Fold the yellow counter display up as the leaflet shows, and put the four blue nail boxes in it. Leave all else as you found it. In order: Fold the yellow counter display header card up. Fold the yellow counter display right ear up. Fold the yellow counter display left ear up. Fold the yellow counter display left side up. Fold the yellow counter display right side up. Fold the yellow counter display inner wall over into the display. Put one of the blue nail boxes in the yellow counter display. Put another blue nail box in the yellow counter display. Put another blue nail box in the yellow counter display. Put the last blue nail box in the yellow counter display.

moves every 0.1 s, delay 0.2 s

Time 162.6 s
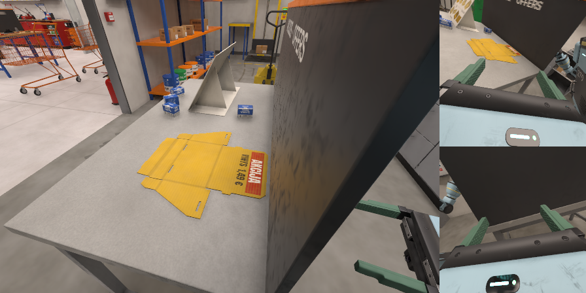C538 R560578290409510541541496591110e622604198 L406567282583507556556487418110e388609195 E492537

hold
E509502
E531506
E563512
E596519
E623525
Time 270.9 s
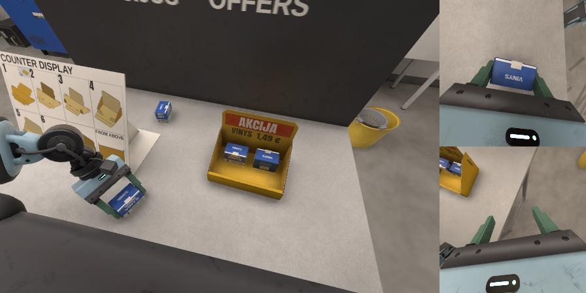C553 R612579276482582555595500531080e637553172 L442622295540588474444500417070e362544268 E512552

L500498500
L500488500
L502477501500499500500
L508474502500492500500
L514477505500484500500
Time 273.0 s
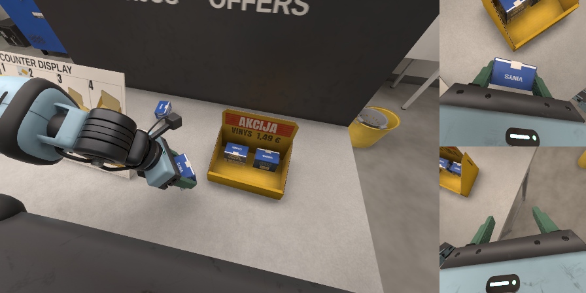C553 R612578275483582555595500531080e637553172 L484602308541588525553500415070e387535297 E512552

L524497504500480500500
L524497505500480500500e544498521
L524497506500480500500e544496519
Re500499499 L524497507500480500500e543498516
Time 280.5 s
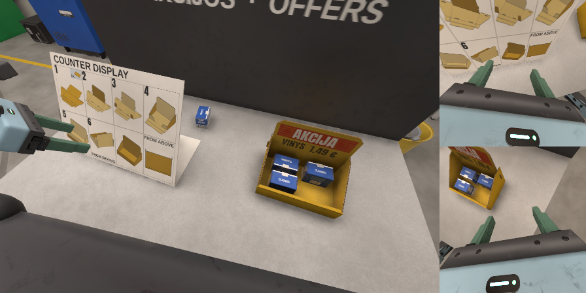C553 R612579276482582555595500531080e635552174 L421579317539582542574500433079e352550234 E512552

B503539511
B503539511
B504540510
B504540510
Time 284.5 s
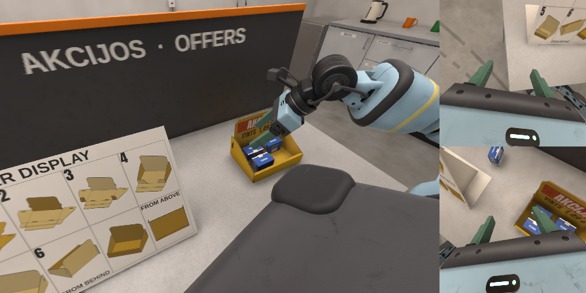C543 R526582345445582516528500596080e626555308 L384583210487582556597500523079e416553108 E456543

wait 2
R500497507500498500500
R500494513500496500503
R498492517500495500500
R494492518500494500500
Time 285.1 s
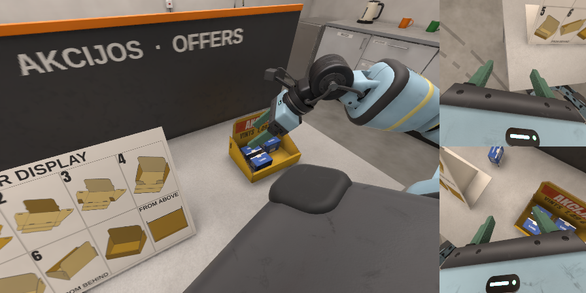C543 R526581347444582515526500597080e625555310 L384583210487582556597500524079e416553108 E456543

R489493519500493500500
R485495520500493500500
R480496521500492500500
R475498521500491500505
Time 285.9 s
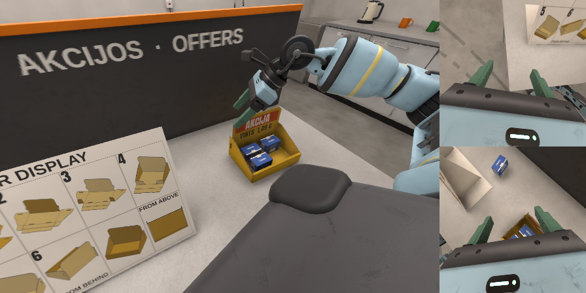C543 R511577364443582501502500600091e607543328 L384583210487582556597500524079e416553108 E456543

R454509513500486501500e455484524
R453510511501486501503e450489523
R452514508500486500500e448493519
R452516505500486500503
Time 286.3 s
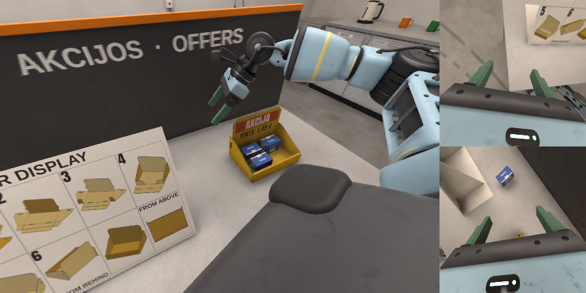C543 R492580370443581489482500598097e587536339 L384583210487582556597500524079e416553108 E456543

R454518501501487500500
R455520498501487500500
R456524494500486500500
R457528489500486500500
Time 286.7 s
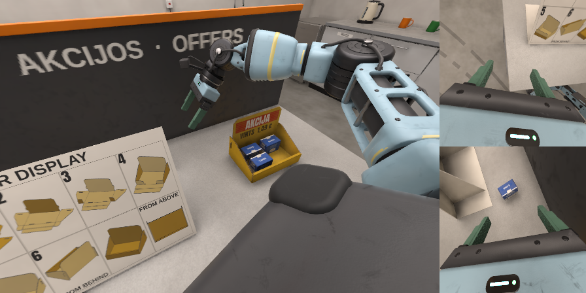C543 R472587372447582478462500592100e564537345 L384583210487582556597500524079e416553108 E456543

R460532483500485501500
R467535478500485501500
R478532478501488500500
R487525480501491500500
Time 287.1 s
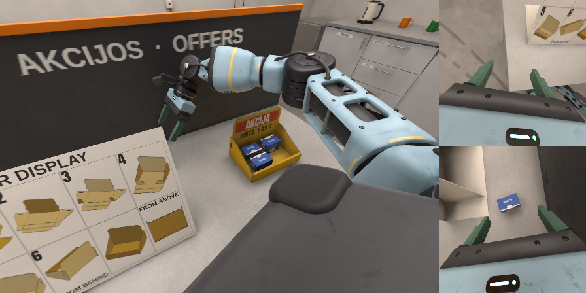C543 R454600366453581466442500581100e543545345 L384583210487582556597500524079e416553108 E456543

R495514488
R499505496500499500500
hold
hold
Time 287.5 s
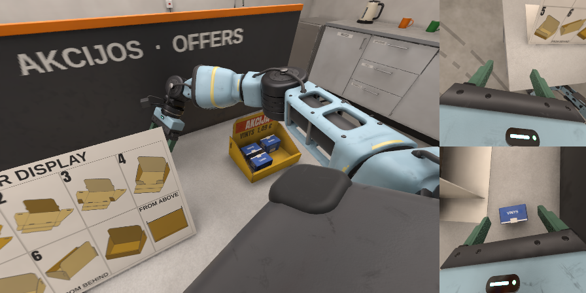C543 R449609360457582461433500574100e539549344 L384583210487582556597500524079e416553108 E456543

R499513497500503500500e502502500
R498526495500505500500e502508500
R497529495499504500500e501512498
R496524496e496512498
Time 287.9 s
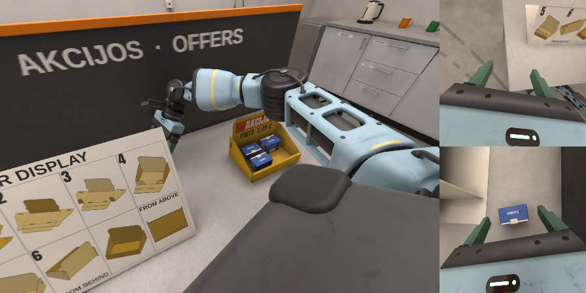C543 R449615359456582463436500577100e539551344 L384583210487582556597500524079e416553108 E456543

R495520496
R495519495
R497512498
R499505500
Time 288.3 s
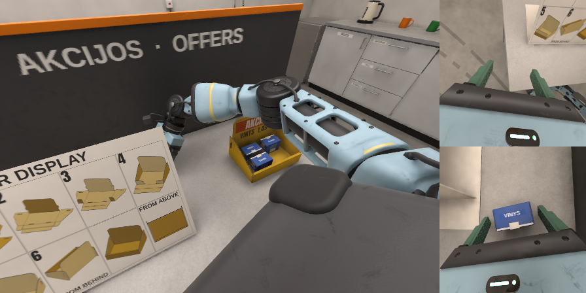C543 R447624357455581463437501578100e536555343 L384582210487582556597500524079e416553108 E456543

hold
R500500499501500500460
R500500499501500500460
R500500500500500500461
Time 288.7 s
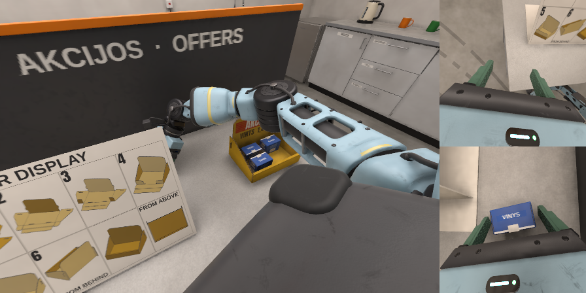C543 R446625356455581463437500578098e536556343 L384582210487582556597500524079e416553108 E456543

hold
R500500500
hold
R500498500
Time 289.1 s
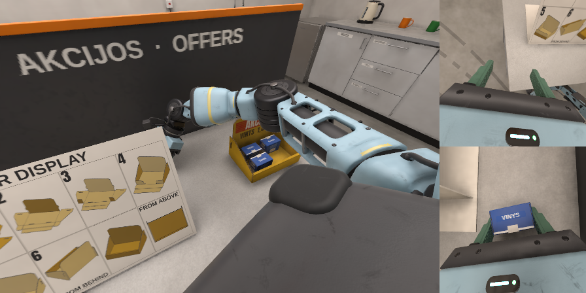C543 R446625357455581464437500578070e536556343 L384583210487582556597500524079e416553108 E456543

R500487500
R502473500500501500500
R509460502500508500500
R519455503500515500500
R529455503500518501500
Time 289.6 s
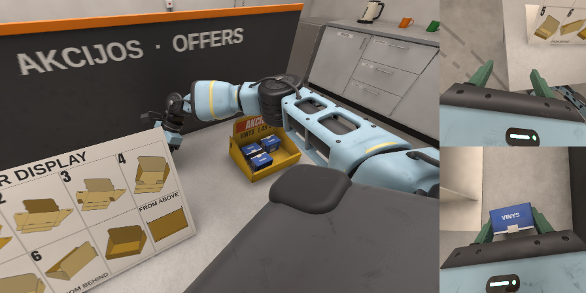C543 R448615357453582466441500581070e541550345 L384583210487582556597500524079e417553108 E456543

R536458502499519501500e554467501
R541463502499519500500e556471496
R543466503499519500500
R546470503499518500500
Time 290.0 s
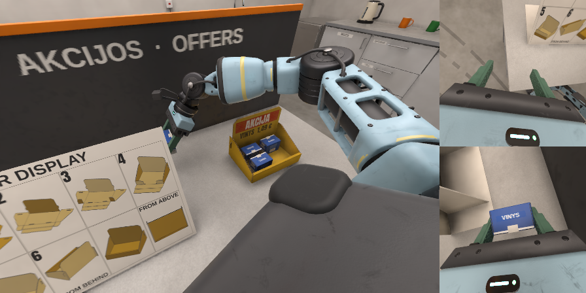C543 R462598358445581481466499594070e564537345 L384583210487582556597500524079e416553108 E456543

R547471504499518500500
R549473504500519500500
R550475503500519499500
R551478503499519499500
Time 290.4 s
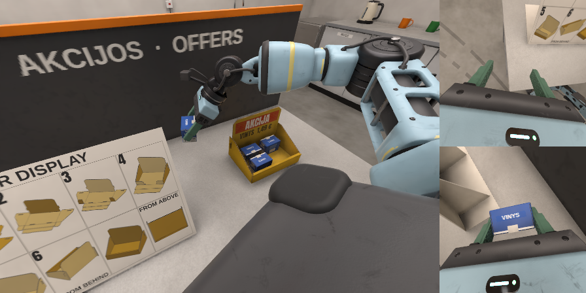C543 R483586359441581497494500600070e588534339 L384583210487582556597500524079e416553108 E456543

R552480504499519500500
R554483505500519500500
R555485504500519499500
R556489504500519499500
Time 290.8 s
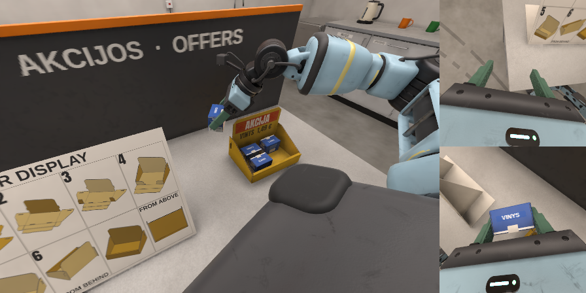C543 R505577360442581513522500597070e608542328 L384583210487582556597500524079e416553108 E456543

R557492504500519499500
R558498504500519499500
R558503504499519499500
R556512504499519499500
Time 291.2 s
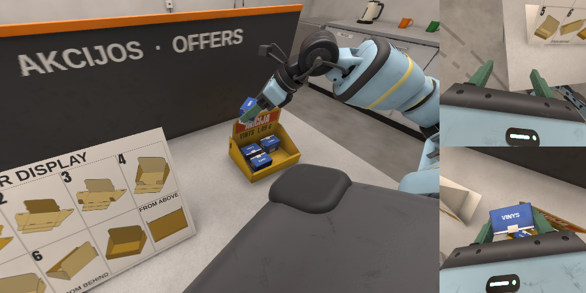C543 R529574361449581529549500587070e622554313 L384583210487582556597500524079e416553108 E456543

R553520504500519499500
R547530504500520499500
R540538503500520500500e513516462
R529546502500519500500e508515469
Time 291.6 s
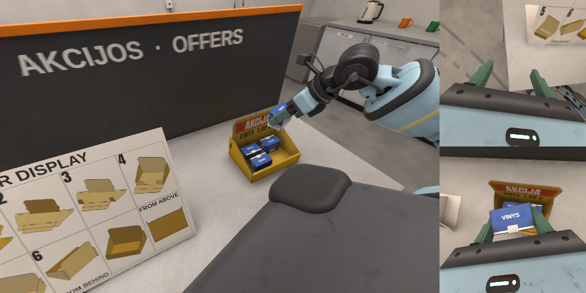C543 R551582362459581542572500570070e630564296 L384583210487582556597500524079e416553108 E456543

R520548501500518500500e504510478
R511537501500513499500e502506488
R505523500500508500500
R501509500
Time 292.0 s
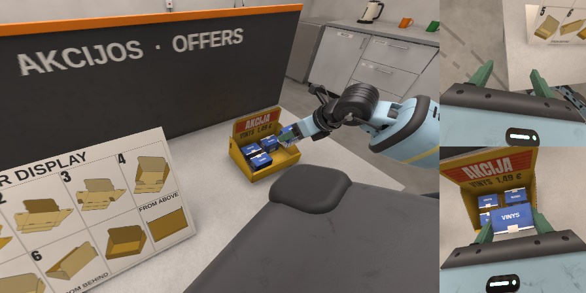C543 R560600363471581551587500550070e633568285 L384583210487582556597500524079e416553108 E456543

R500502500
hold
hold
R495515507499502499500
R490530514499503499500
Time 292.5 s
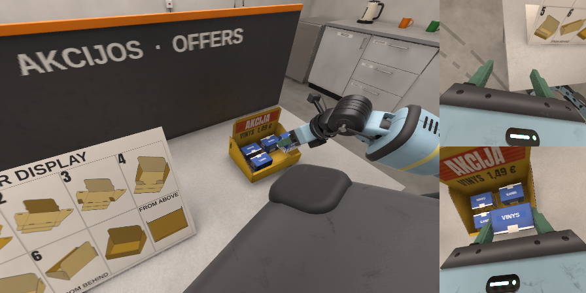C543 R560603363472581551588500547070e633569285 L384583210487582556597500524079e416553108 E456543

R492537512
R496535506e498493510
R499529501e499494506
R500522499
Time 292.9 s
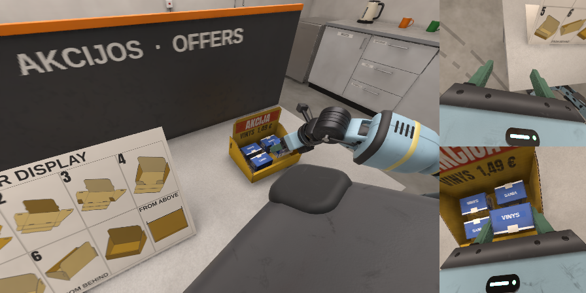C544 R557617367475582551590500544070e632566292 L384583210487582556597500524079e416553108 E456543

R500515499
R500511500500500500514e500494504
R500506500500500500506
hold
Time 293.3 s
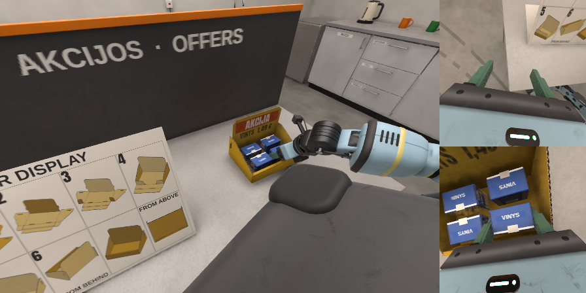C543 R557625368474582552590500544074e631565294 L384583210487582556597500524079e416553108 E456543

hold
hold
hold
R500482500
R501465499
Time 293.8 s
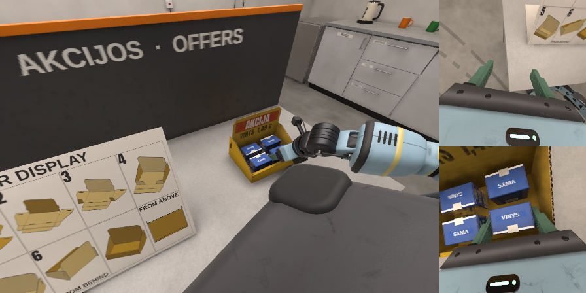C543 R557625368475582552590500544076e631564294 L384583210487582556597500524079e416553108 E456543

R503459494e504499490
R504462491e504502488
R505474493
R504487497500500500503
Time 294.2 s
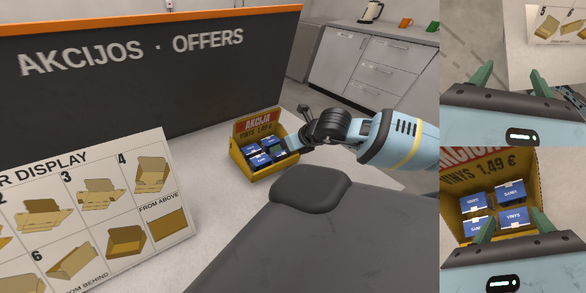C543 R558609365474582552590500544076e633563290 L384583210487582556597500524079e416553108 E456543

R503495499
R503496499
R504495499
R505494499500500500504
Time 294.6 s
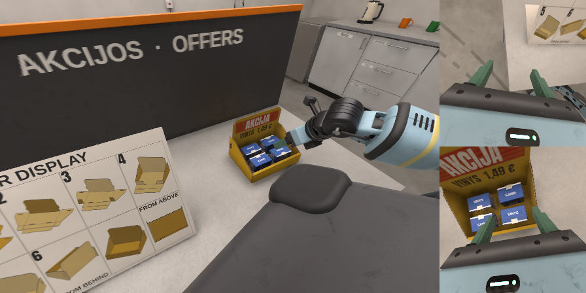C543 R560605364474582552590500544079e634563288 L384583210487582556597500524079e416553108 E456543

R505493498
R506492498500500500503
R506492498
R507491498500500500504
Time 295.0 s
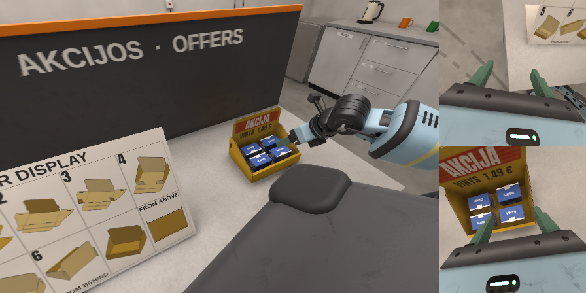C543 R562602364474582552590500544086e635563286 L384583210487582556597500524079e416553108 E456543

R508491497
R508490497500500500504e501502493
R508489497e501504493
R508489497500500500503
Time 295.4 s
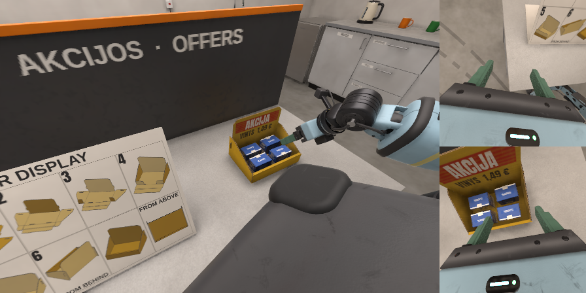C543 R565598362474582552590500545094e635563282 L384583210487582556597500524079e416553108 E456543

R508489498
R509489497500500500503
R510488497
R511486496
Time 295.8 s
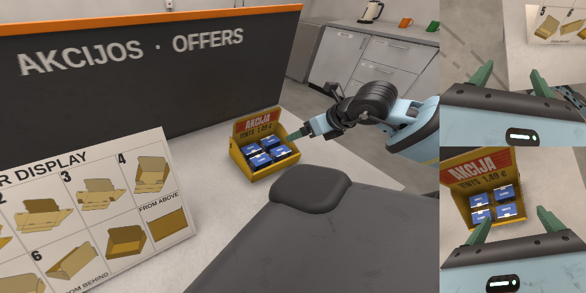C543 R569593361474582552589500545100e636563279 L384583210487582556597500524079e416553108 E456543

R514481495
R517479495e500502492
R512486496
R504495499
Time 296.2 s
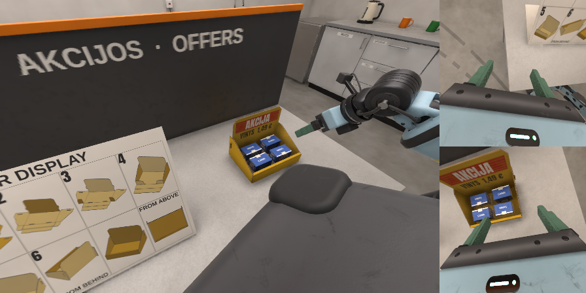C543 R575585359474582552589500545100e637563275 L384583210487582556597500524079e416553108 E456543

hold
hold
hold
hold
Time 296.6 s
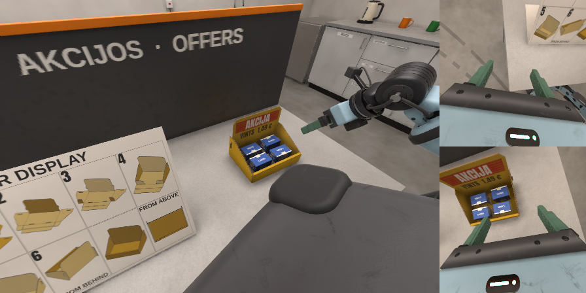C543 R576584359474582552589500545100e637564275 L384583210487582556597500524079e416553108 E456543

hold
hold
hold
hold
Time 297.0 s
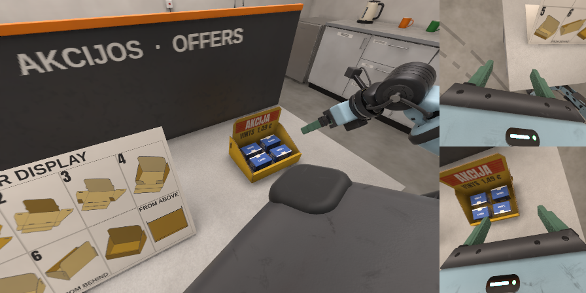C543 R576584359474582552589500545100e637564275 L384583210487582556597500524079e416553108 E456543

hold
hold
hold
hold
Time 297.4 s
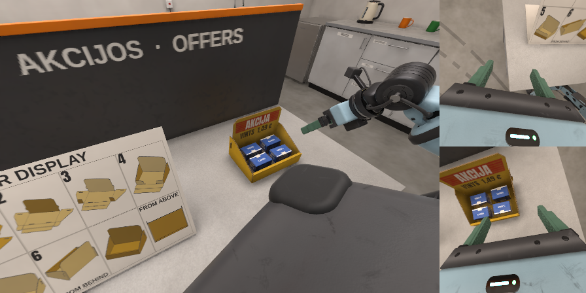C543 R576584359474582552589500545100e637564275 L384583210487582556597500524079e416553108 E456543

done
